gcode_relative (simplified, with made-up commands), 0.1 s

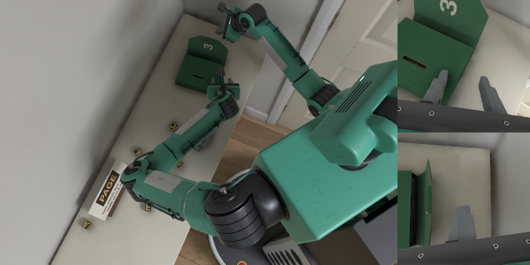R 696 -128 87, 48 28 -83, 70 -69 16, 0. L 534 -37 45, 63 -36 -68, -52 -86 -3, 51. Base. Camera 32 366 1419, 26 -16 -95, -52 -85 0

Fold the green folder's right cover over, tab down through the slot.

T1 G91 G1 X-8.7 Y12.4 Z-5.0 A1.3 B1.4 C1.7 S0.0
T2 G91 G1 X0.0 Y0.0 Z0.0 A0.0 B0.0 C0.0 S50.5
